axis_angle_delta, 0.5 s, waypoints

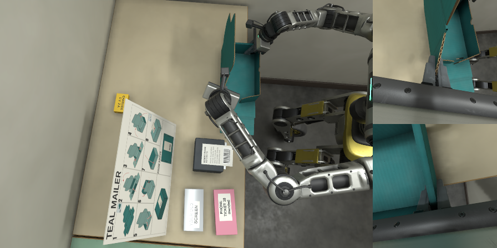R 452 -234 26, 34 6 -94, 18 -98 0, 9. L 529 31 161, -6 -63 -77, -99 15 -4, 2. Base. Camera 581 426 1011, 5 -27 -96, -97 -23 1

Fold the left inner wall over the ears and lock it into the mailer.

right position: -0.1 -0.1 -0.6; rotation: -0.30 0.87 0.39 0.7; gripper: 0.7
left position: 0.0 0.2 -0.1; rotation: -0.05 0.32 0.95 17.5; gripper: 3.6
base: 0.0 0.0 0.0
